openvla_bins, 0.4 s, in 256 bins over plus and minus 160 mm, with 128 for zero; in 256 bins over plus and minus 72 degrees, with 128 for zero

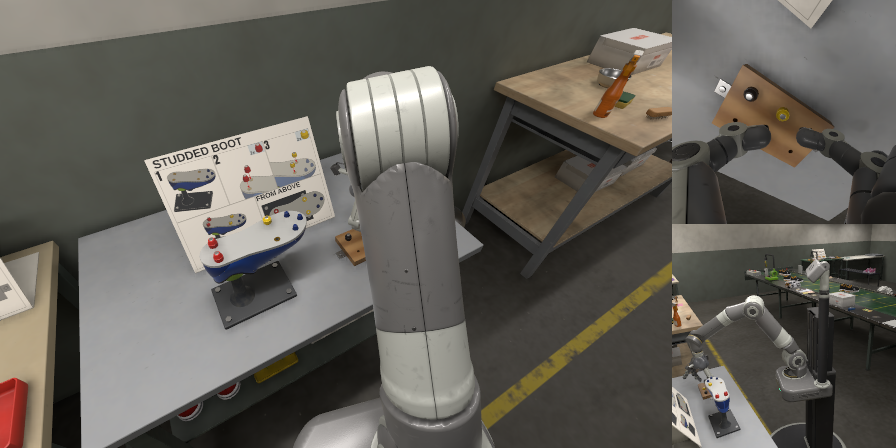R 81 -15 880, 0 70 71, 47 -63 62, 26, tips 0 -26 157, 30 125 157, 0 23 160, -30 116 165. Base. Head -14 46. Camera 693, 0 -70 -72

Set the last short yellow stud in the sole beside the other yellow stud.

128 129 130 128 128 128 43 128 128 128 128 128 128 128 128 128 128 128 128 128 128 128 128 128
